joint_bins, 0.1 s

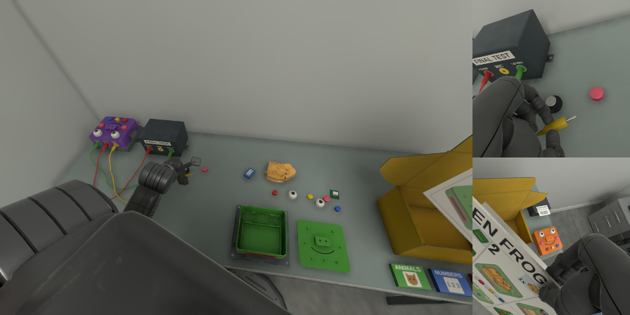R joints 161 67 -114 98 -79 115 -125, 317 -407 571, -19 12 -97, 84 -49 -23, 0, tips 16 40 124, 21 53 125, 5 51 124, -12 48 122, -27 51 108. L joints -25 13 20 130 2 -74 48, 291 391 55, 16 -13 -98, -63 -78 0, 1, tips 18 -35 106, 19 -56 107, 7 -45 63, -10 -43 56, -22 -41 51. Torso joints 378. Base. Head 30 52. Camera 55 36 663, 53 31 -79, 50 -87 0

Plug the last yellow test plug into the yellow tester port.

128 128 128 128 128 128 128 0 128 128 128 128 128 128 128 128 128 128 128 128 128 128 128 133 127 134 130 120 113 141 0 128 127 127 127 130 128 128 128 128 128 128 128 128 128 128 128 128 128 128 128 128
